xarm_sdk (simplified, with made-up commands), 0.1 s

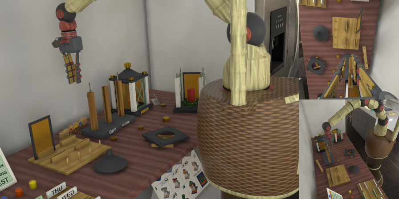R 740 164 308, 0 -1 -100, 99 15 -1, 19. Base. Camera -476 1175 697, 60 -74 -31, -79 -61 -7
arm.set_servo_cartesian([740.3, 163.8, 307.9, -179.7, 0.5, 98.6])
arm.set_gripper_position(122)
base.move(0.0, 0.0, 0.0)

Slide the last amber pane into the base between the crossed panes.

arm.set_servo_cartesian([751.6, 213.7, 287.8, -179.8, 0.1, 97.1])
base.move(0.1, 0.1, 0.0)
